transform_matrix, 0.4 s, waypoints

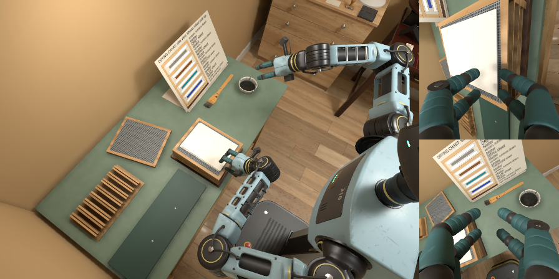R 503 -302 1172, 67 -4 -74, -38 -88 -29, 24, tips 18 -20 131, 19 20 131, -19 19 131, -19 -20 132. L 449 -2 947, 64 -6 -76, -76 7 -65, 26, tips 19 21 131, 19 -21 131, -19 -21 131, -19 22 131. Base. Camera 337 356 1853, 22 -40 -89, -83 -56 4
right matrix: 0.641 -0.376 0.669 0.503 -0.473 -0.880 -0.042 -0.302 0.604 -0.290 -0.742 1.172; gripper: 0.024; thumb: 0.018 -0.020 0.131; index: 0.019 0.020 0.131; middle: -0.019 0.019 0.131; ring: -0.019 -0.020 0.132
left matrix: -0.097 -0.758 0.645 0.449 -0.995 0.073 -0.064 -0.002 0.002 -0.648 -0.762 0.947; gripper: 0.026; thumb: 0.019 0.021 0.131; index: 0.019 -0.021 0.131; middle: -0.019 -0.021 0.131; ring: -0.019 0.022 0.131
base: 0.000 0.000 0.000

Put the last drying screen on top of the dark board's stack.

right matrix: 0.640 -0.376 0.669 0.503 -0.473 -0.880 -0.042 -0.302 0.605 -0.290 -0.742 1.172; middle: -0.019 0.020 0.131
left matrix: -0.097 -0.745 0.660 0.432 -0.995 0.073 -0.064 -0.001 -0.001 -0.663 -0.748 1.002; index: 0.019 -0.022 0.131; ring: -0.019 0.021 0.131
